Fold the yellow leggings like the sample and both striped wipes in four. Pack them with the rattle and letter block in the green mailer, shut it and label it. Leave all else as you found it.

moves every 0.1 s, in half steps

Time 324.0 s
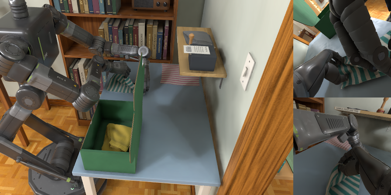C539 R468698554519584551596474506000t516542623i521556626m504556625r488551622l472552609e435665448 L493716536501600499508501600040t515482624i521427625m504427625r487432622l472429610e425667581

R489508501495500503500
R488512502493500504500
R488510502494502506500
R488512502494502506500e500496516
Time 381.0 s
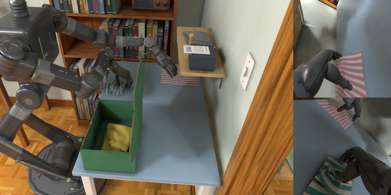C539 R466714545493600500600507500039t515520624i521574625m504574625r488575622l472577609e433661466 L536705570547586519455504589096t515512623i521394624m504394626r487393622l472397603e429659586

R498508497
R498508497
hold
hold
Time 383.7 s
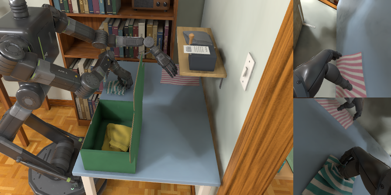C539 R468716545493600500600507500008t516540621i521561624m504564624r488562622l472564609e432661466 L536705570547586519455504589096t515512623i521394624m504394626r487393622l472397603e429659586

R501498497i500497500m500497500r500497500
R502498496t500503499i500497500r500497500l500498500
R503498498t500504499i500496499m500497499r500497500l500497500
hold
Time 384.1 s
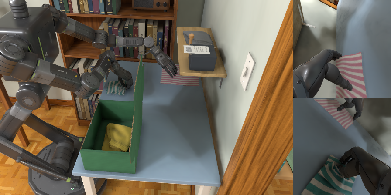C539 R469716545493600500600507500002t516542621i521558624m504560624r488559622l472561609e432661466 L536705570547586519455504589096t515512623i521394624m504394626r487393622l472397603e429659586

R502496499
Ri500497499m500499500r500499500l500499500
R501498497t500503499r500499500
R501498497m500499500
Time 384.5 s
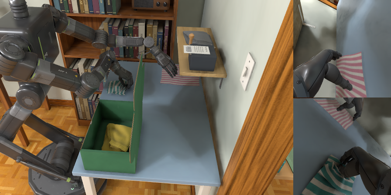C539 R469716545493600500600507500001t516543621i521558624m504559624r488558622l472559609e433661466 L536705570547586519455504589096t515512623i521394624m504394626r487393622l472397603e429659586

Rt500504499r500499500l500499500
R499498498i499496499m500499500
hold
Rr500499500
Rt500504499m500498500
Rl501499500
Ri500495499r500499500
Rt500505499
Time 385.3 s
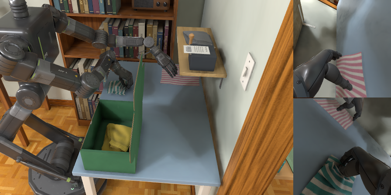C539 R469716545493600500600507500000t516543622i520558624m504558624r488556622l473558609e433661466 L536705570547586519455504589096t515512623i521394624m504394626r487393622l472397603e429659586

Rt500505498r500499500l500499500
Rt500506498i500494498m500498499r500499500
Rr500498500l500499500
hold
Rr500499500
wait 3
R497492499
R495484499
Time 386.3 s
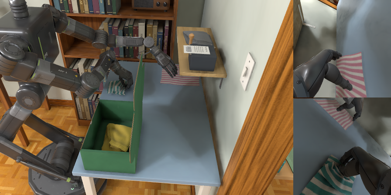C539 R469715545493600500600507500000t516543622i521558625m504558624r488554622l473556609e433661466 L536705570547586519455504589096t515512623i521394624m504394626r487393622l472397603e429659586

R495480499
R495478499e509490500
R493474500502500499500e513484499
R492470498501498497500e516482496
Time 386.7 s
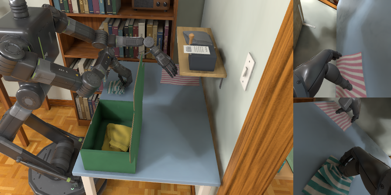C539 R468712545493600500600507500000t516543622i521558625m504558624r488554622l473556609e434659466 L536705570547586519455504589096t515512623i521394624m504394626r487393622l472397603e429659586

R490470499500498496500e514480497
R489470497500498496500e515482498 L497498499
R489470497500498496500e512484498
R489470497500498496500
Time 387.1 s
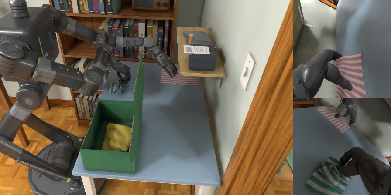C539 R466705545496600500600504501000t516543622i521558625m504558624r488554622l473556609e437656464 L536705570546586519455504589096t515512623i521394624m504394626r487393622l472397603e429659586

R490470499
R488470500501498497500
R487470498500498496500
R489468497500498496500
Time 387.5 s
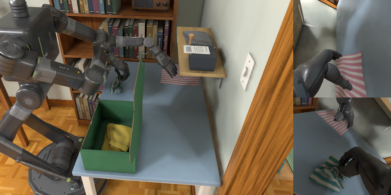C539 R465700545499600500600501502000t516543622i521558625m504558624r488554622l473556609e438654464 L536705570547586519455504589096t515512623i521394624m504394626r487393622l472397603e429659586

R493466495501496497500
R494462494500494500500
R494460494500494500500e519470494
R494460494500494500500e526460492
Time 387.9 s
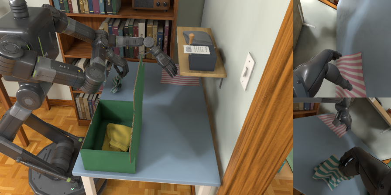C539 R464693544500600500600500506000t516543622i521558625m504558624r488554622l473556609e440652463 L536705570547586519455504589096t515512623i521394624m504394626r487393622l472397603e429659586

R496460493500494500500e523460492
R495460491500494500500e521464493
R495458491500494500500e521458493
R495460491500494500500e519462494
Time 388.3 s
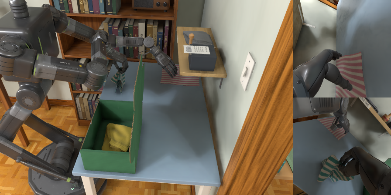C539 R463686543500600500600500510000t516543622i521558625m504558624r488554622l473556609e445644461 L536705570547586519455504589096t515512623i521394624m504394626r487393622l472397603e429659586

R494460494500494500500e517460493
R494464494500494500500e518458495
R495474496e511468496
hold
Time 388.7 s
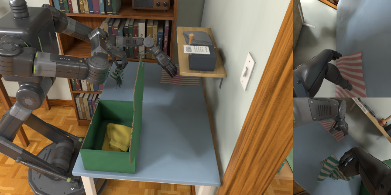C539 R463680542500600500599500513000t516543622i521558625m504558624r488554622l473556609e448636459 L536705570547586519455504589096t515512623i521394624m504394626r487393622l472397603e429659586

R498496497
hold
hold
hold
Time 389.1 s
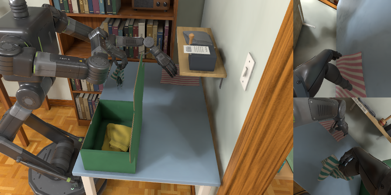C539 R463680542500600500599500513000t516543622i521558625m504558624r488554622l473556609e448636459 L536705570547586519455504589096t515512623i521394624m504394626r487393622l472397603e429659586

hold
hold
hold
hold
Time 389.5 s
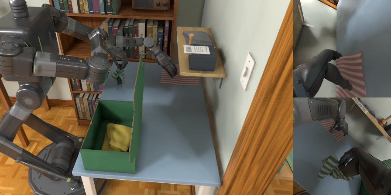C539 R463680542500600500599500513000t516543622i521558625m504558624r488554622l473556609e448636459 L536705570547586519455504589096t515512623i521394624m504394626r487393622l472397603e429659586

hold
hold
hold
hold
